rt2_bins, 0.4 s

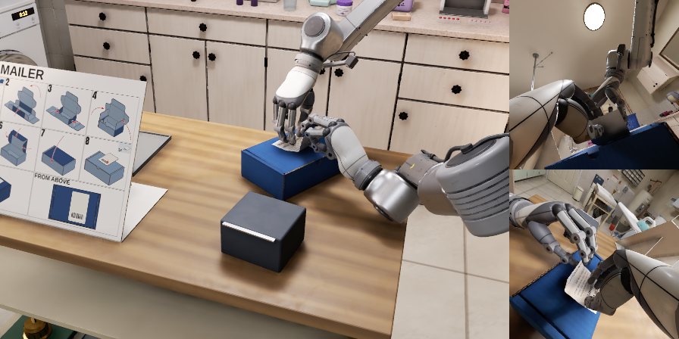R 723 -167 884, 0 0 -100, 37 93 0, 23, tips 15 31 134, 26 71 135, 7 70 136, -11 44 72. L 678 -122 909, 82 -50 -29, -32 2 -95, 17, tips 16 -34 135, 26 -67 136, 6 -68 135, -11 -43 71. Base. Camera 505 858 1410, 25 -82 -51, -95 -30 1

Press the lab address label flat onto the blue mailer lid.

0 127 128 130 128 128 128 197 128 128 128 128 128 128 128 128 128 128 128 128 128 128 128 128 128 128 211 128 128 128 128 128 128 128 128 128 128 128 128 128 128 128
